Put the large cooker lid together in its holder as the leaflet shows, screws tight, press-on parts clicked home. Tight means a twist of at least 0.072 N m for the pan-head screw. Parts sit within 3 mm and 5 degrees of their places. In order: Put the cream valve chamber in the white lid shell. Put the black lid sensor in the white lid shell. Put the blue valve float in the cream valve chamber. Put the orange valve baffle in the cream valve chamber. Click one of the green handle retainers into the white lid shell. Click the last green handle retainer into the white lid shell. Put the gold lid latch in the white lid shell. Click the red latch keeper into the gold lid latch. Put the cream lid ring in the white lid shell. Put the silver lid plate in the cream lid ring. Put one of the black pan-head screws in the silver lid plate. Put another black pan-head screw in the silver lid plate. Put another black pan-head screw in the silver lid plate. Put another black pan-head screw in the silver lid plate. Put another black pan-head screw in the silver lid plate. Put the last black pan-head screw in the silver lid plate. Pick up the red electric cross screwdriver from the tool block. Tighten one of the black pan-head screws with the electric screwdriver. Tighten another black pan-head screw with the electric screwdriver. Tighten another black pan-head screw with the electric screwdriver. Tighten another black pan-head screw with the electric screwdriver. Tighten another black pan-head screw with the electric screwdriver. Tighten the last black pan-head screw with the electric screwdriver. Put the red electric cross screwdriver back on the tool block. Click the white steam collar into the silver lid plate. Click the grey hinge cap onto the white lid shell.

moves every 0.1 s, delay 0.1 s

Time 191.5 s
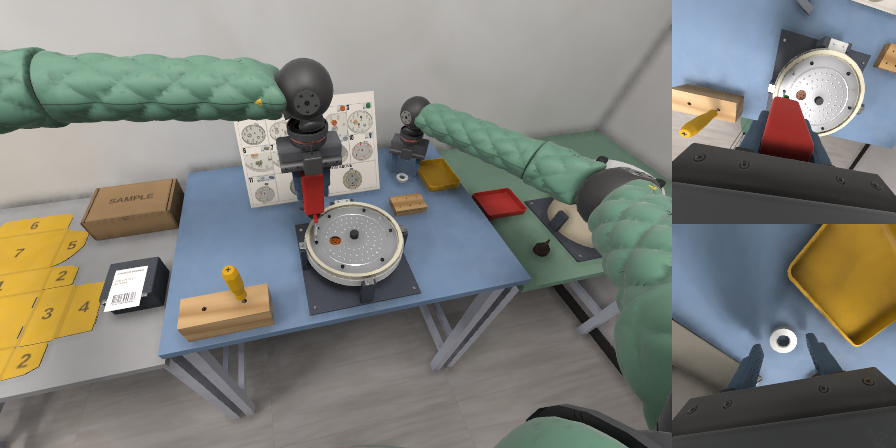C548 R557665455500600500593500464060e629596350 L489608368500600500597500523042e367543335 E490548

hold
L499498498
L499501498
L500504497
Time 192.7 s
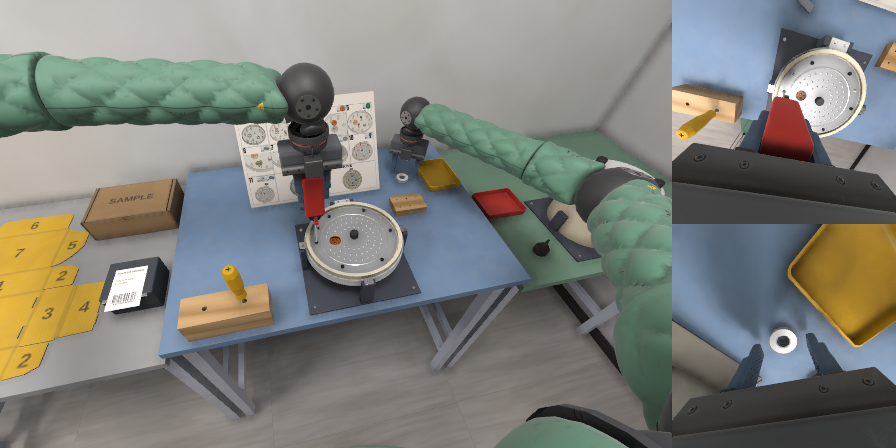C548 R557665455500600500593500464060e628596351 L489610368500600500597500523042e367544336 E490548

L499504498
hold
hold
hold
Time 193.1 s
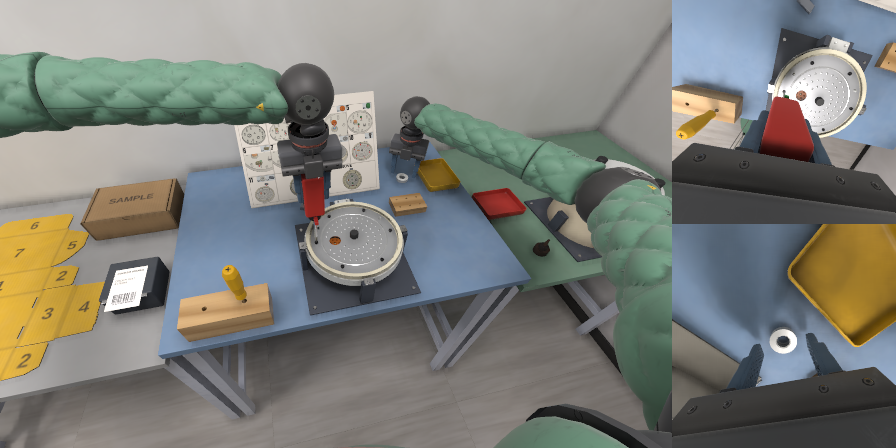C548 R557665455500600500593500464060e629596351 L489610368500600500597500523042e367544336 E490548

L499504498
hold
hold
hold
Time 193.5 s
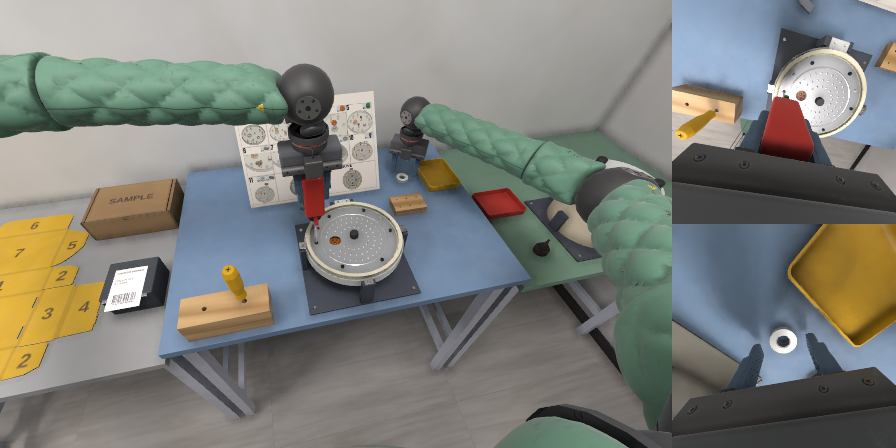C548 R557665455500600500593500464060e629596351 L489610368500600500597500523042e367544336 E490548

L499504499
hold
L499504498
hold
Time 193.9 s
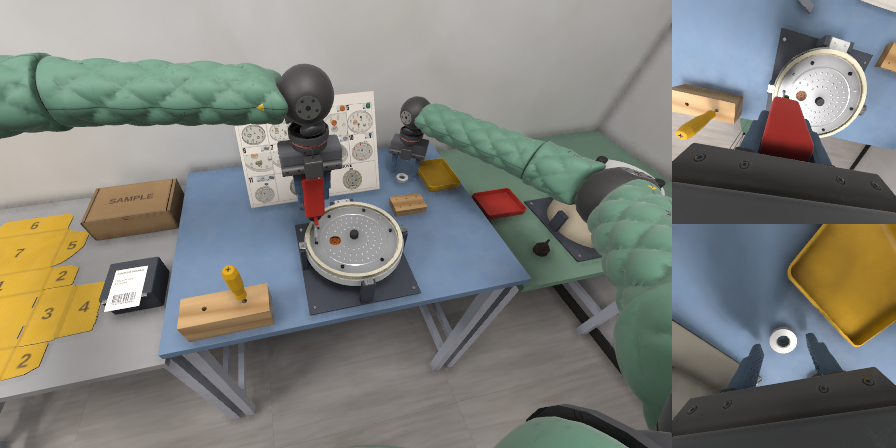C548 R557665455500600500593500464060e629596351 L489610368500600500597500523042e367544336 E490548

L499504498
hold
L499505499
hold
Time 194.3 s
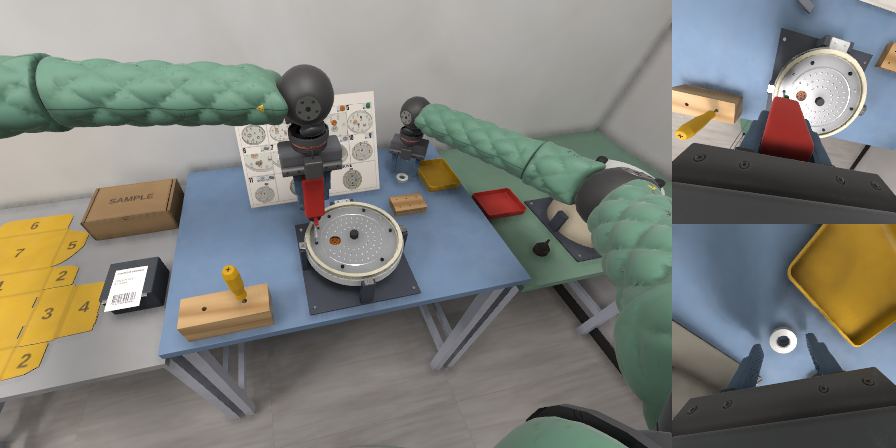C548 R557665455500600500593500464060e629596351 L489610368500600500597500523042e367544336 E490548

L499504498
hold
hold
L499504498
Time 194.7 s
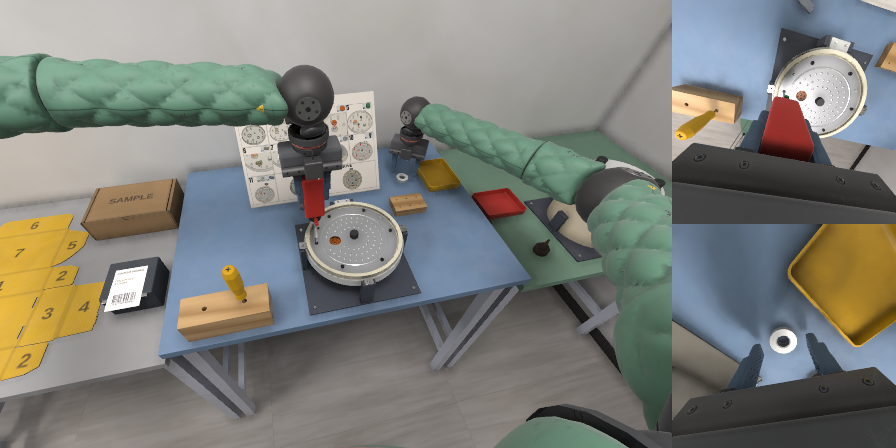C548 R557665455500600500593500464060e629596351 L489611368500600500597500523042e367544336 E490548

hold
L499504498
hold
L499504499
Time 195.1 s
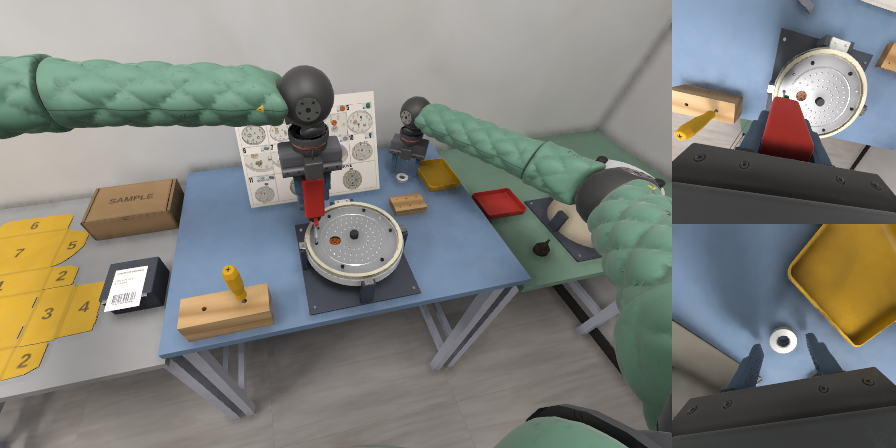C548 R557665455500600500593500464060e629596351 L489611368500600500597500523042e367544336 E490548

L499505499
hold
L499504498
hold
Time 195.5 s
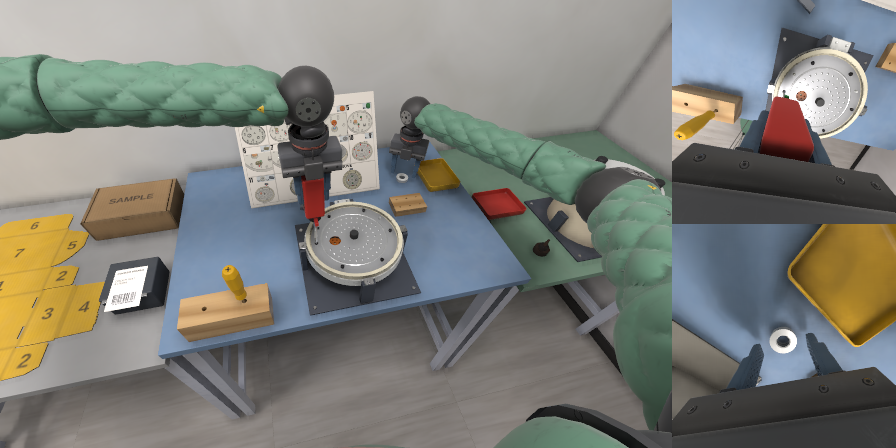C548 R557665455500600500593500464060e629596351 L489611368500600500597500523042e367544336 E490548

hold
hold
hold
hold
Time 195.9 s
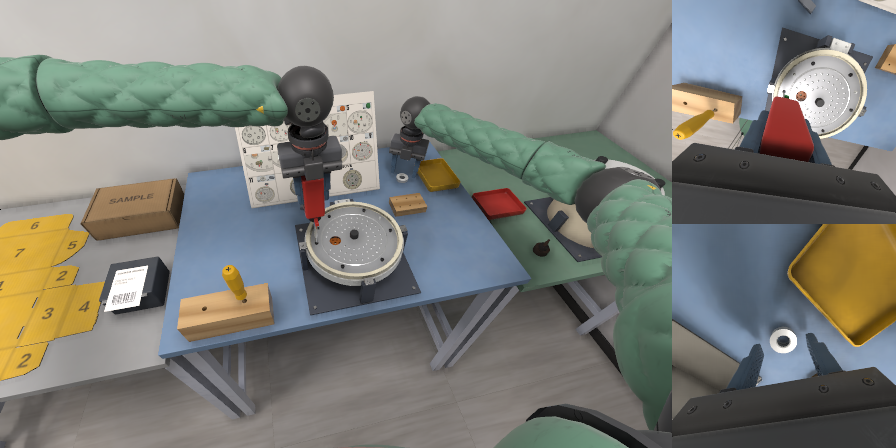C548 R557665455500600500593500464060e629596351 L489611368500600500597500524042e367544336 E490548

hold
hold
hold
hold
hold
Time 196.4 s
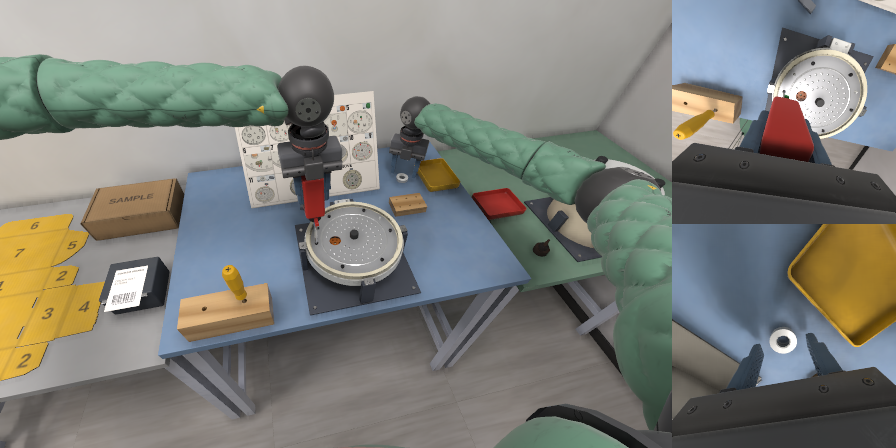C548 R557665455500600500593500464060e629596351 L489611368500600500597500524042e367544336 E490548

L499505498
hold
L499504498
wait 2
L499498498
L500490496500502500500
L508479488
L517469478
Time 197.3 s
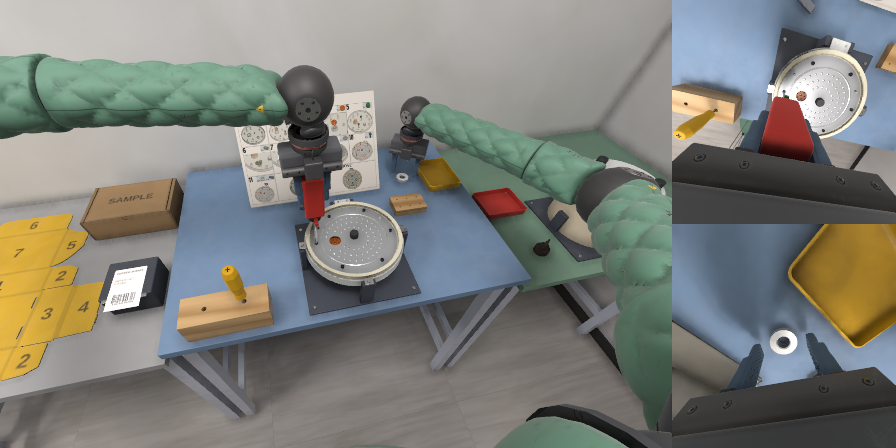C548 R557665455500600500593500464060e629595350 L489611367500600501597500523042e367544335 E490548

L530468464
L534489459e525497515
L528506467e524506514
L519515478e516511510
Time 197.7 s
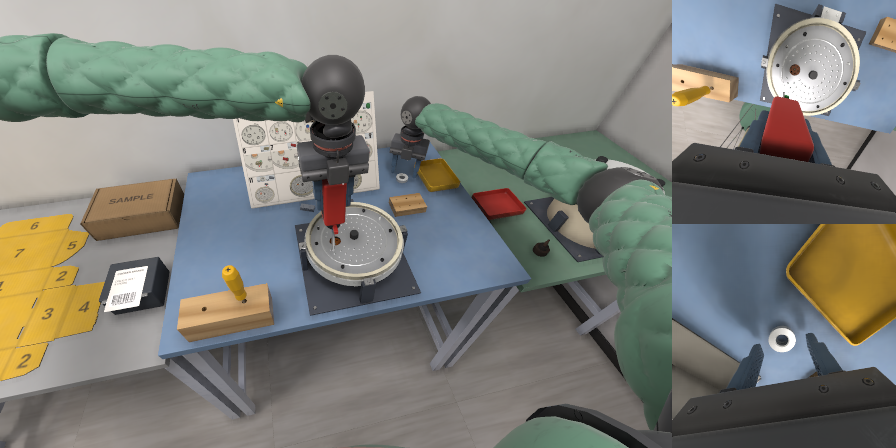C548 R557664455500600500593500464060e629596351 L501603354500600501598500522042e375539340 E490548

L507514490
L501507496
hold
L499498497
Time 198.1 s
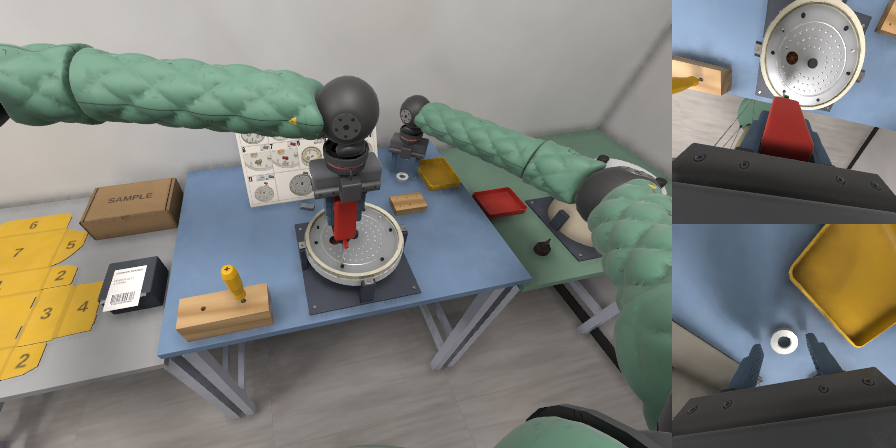C548 R557664455500600500593500464060e628595350 L504608350500600500598500522042e379541342 E490548

hold
hold
hold
hold
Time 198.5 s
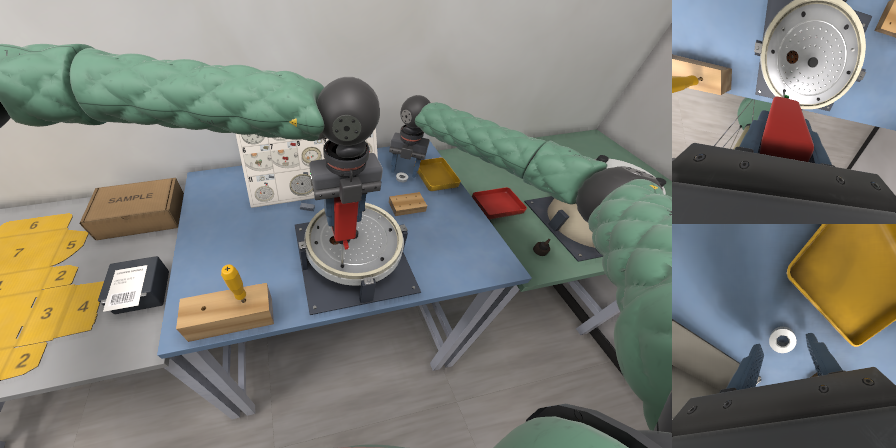C548 R557664455500600500593500464060e629595350 L504608350500600500598500522042e379541342 E490548

hold
hold
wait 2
L500499499
L500502499
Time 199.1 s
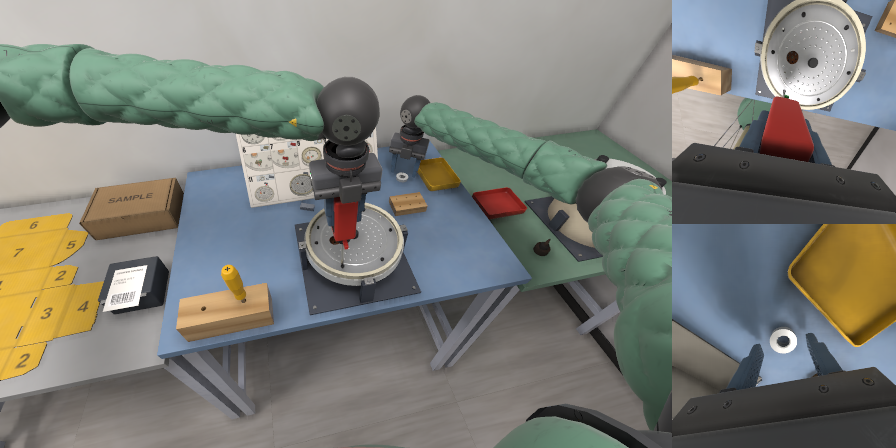C548 R557664455500600500593500464060e629595350 L504608350500600500598500522042e379541342 E490548

L499504499
L499504499
L499504499
L499505498
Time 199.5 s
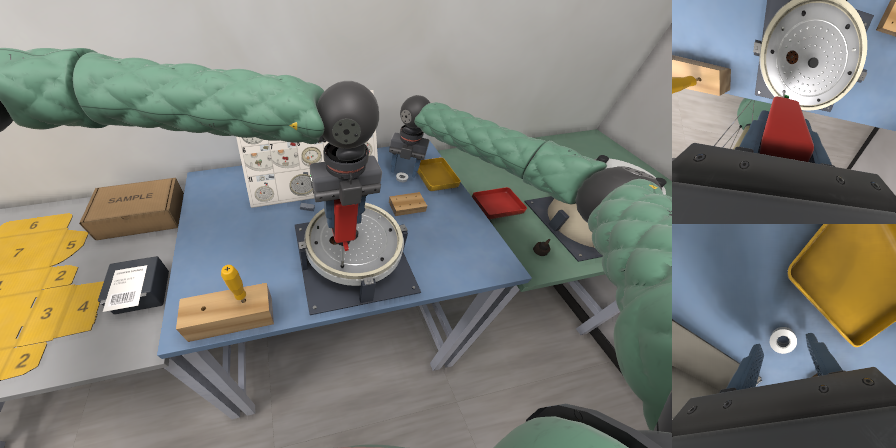C548 R557664455500600500593500464060e629595350 L504609350500600500598500522042e379542342 E490548

hold
L499504499
hold
L499504499
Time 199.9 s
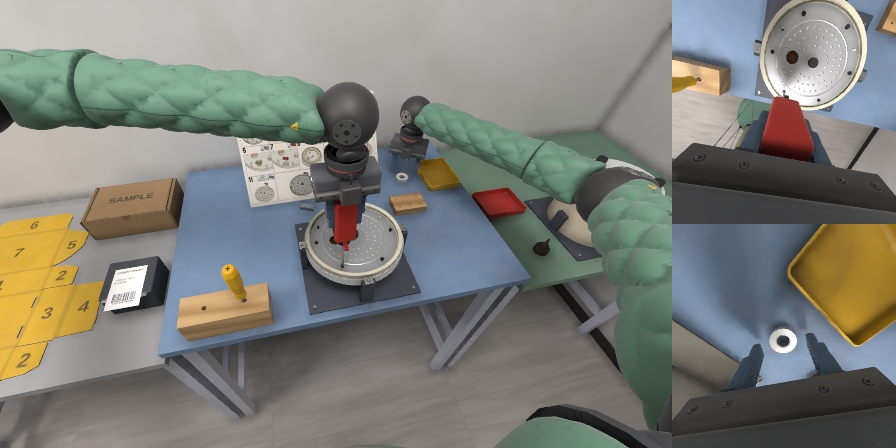C548 R557664455500600500593500464060e628596351 L504609350500600500598500522042e380542343 E490548

hold
L499504498
hold
hold
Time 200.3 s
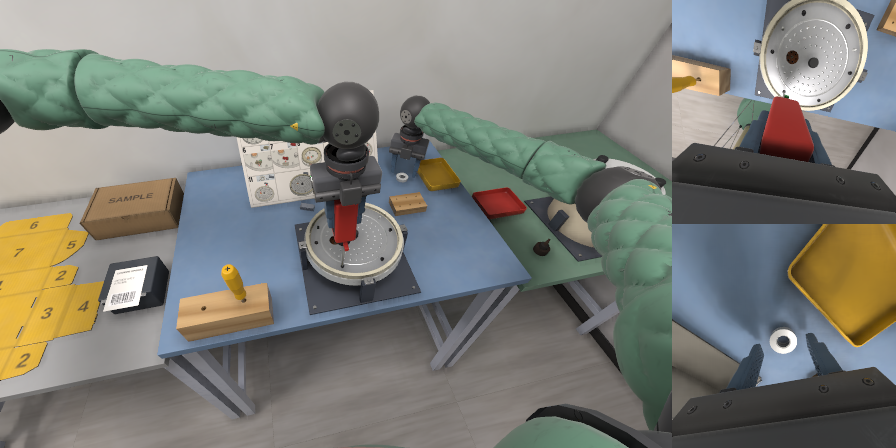C548 R557664455500600500593500464060e628595351 L504609350500600500598500522042e380543343 E490548

hold
hold
hold
hold
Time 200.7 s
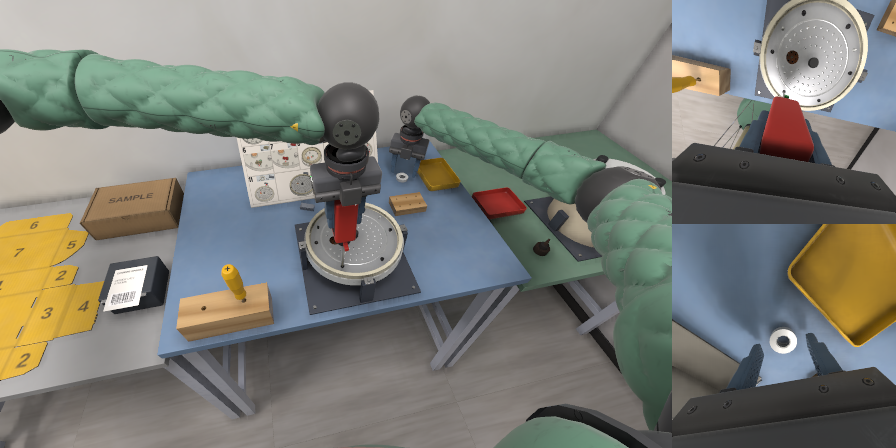C548 R557664455500600500593500464060e628595351 L504610350500600500598500522042e380543343 E490548

hold
L499504499
hold
hold
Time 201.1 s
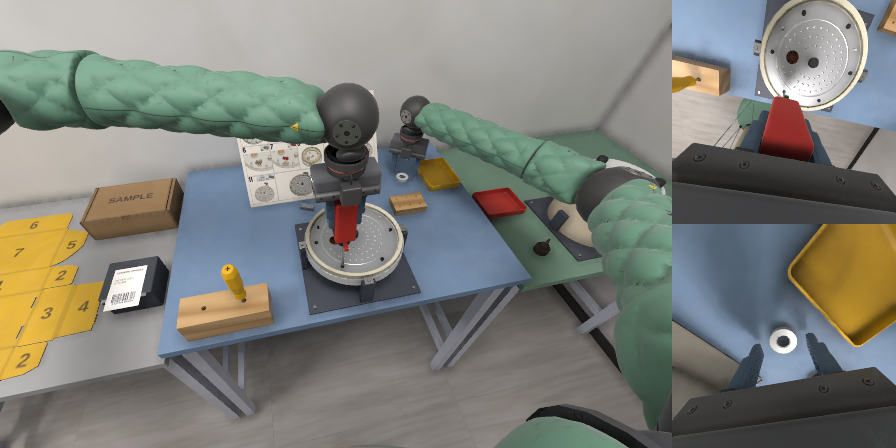C548 R557664455500600500593500464060e628595351 L504610350500600500598500522042e380543343 E490548

hold
hold
L499504498
hold
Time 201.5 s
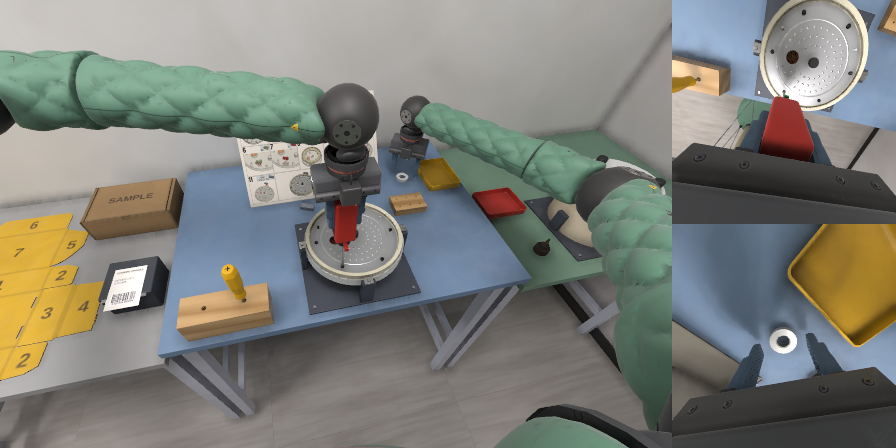C548 R557664455500600500593500464060e628595351 L504610350500600500598500522042e380543343 E490548

hold
hold
L499504499
hold
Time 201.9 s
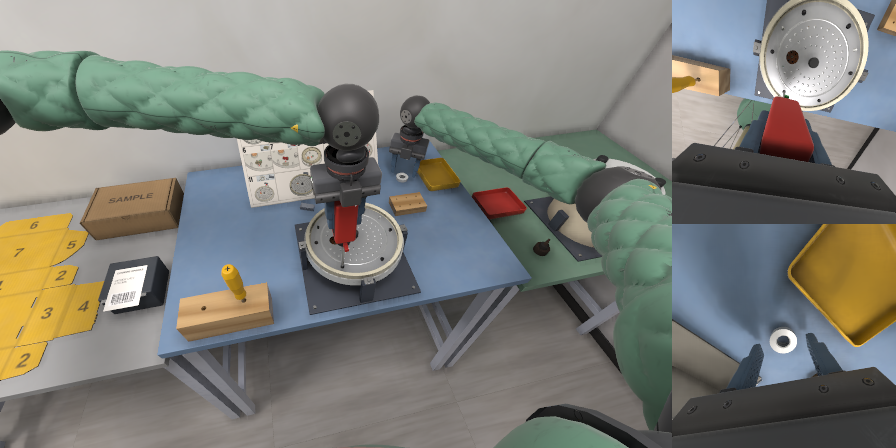C548 R557664455500600500593500464060e628595351 L504610350500600500598500522042e380543343 E490548

hold
L499504498
hold
hold
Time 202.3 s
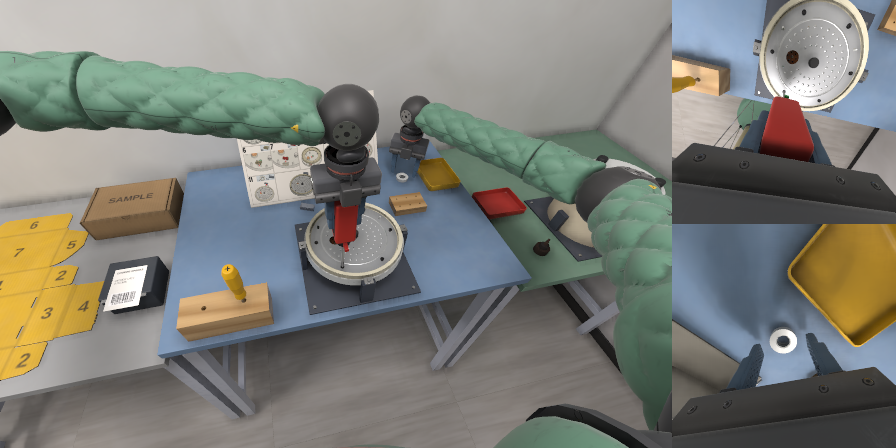C548 R557664455500600500593500464060e628595351 L504610350500600500598500522042e380543343 E490548

L499504499
hold
hold
L499504498
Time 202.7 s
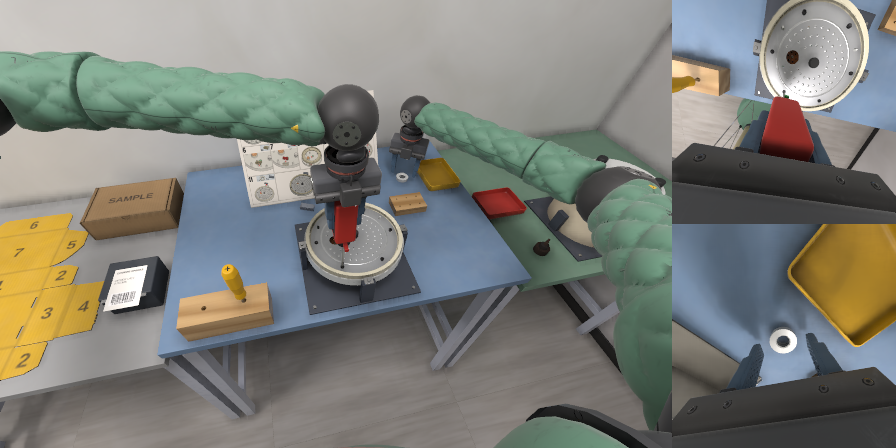C548 R557664455500600500593500464060e628595351 L504610350500600500597500522042e380543343 E490548

hold
hold
hold
hold
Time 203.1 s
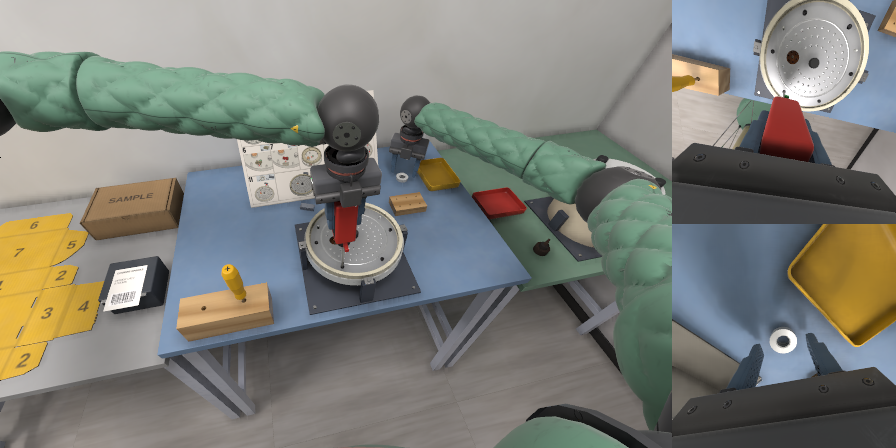C548 R557664455500600500593500464060e628595351 L504610350500600500597500523042e380543343 E490548

hold
hold
hold
hold
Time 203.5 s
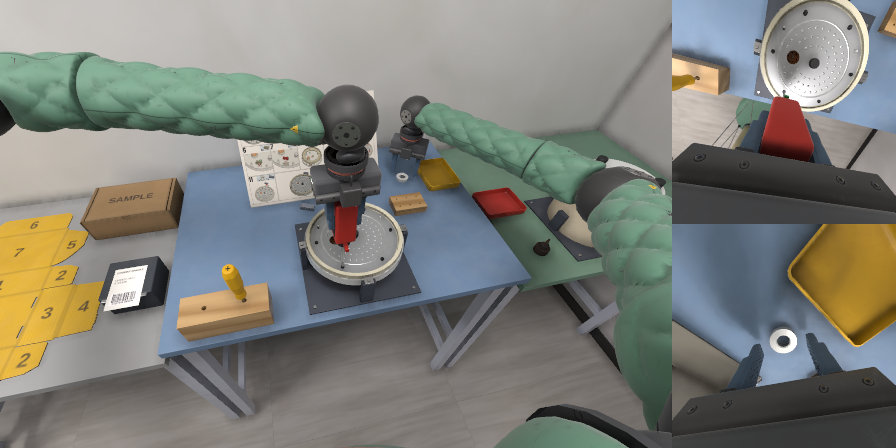C548 R557664455500600500593500464060e628595351 L505610350500600500597500523042e380543343 E490548

hold
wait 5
L499498498
L501491499
L512479501
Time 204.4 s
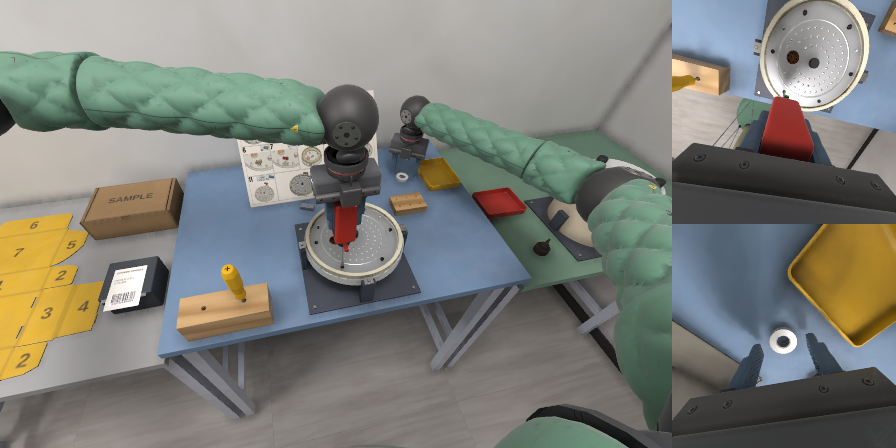C548 R557664455500600500593500464060e628595351 L504610350500600500597500523042e380543343 E490548

L526469503
L543472506
L549492507e548499519
L542507507e542507516
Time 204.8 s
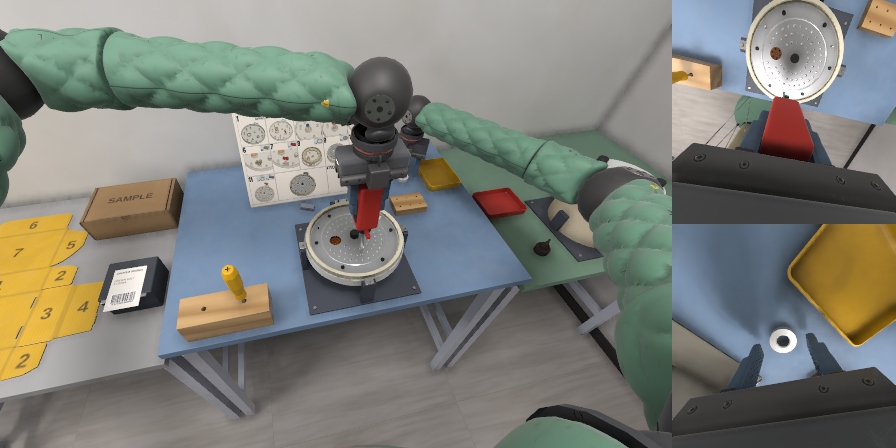C548 R557664455500600500593500464060e629595350 L518602352500600500598500522042e390539347 E490548

L526514505e525512509
L510514502
L501507500
L498499499501500499500
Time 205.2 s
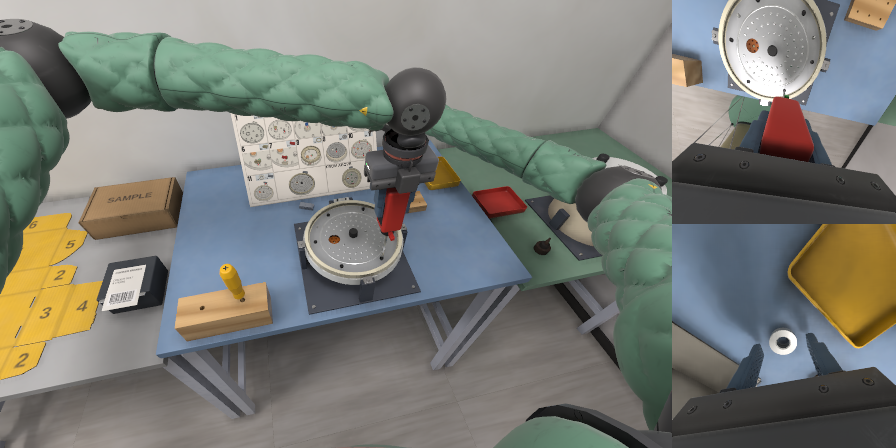C548 R556664455500600500593500464060e628595350 L527607354500600500598500522042e402540351 E490548

hold
L500498498
hold
hold
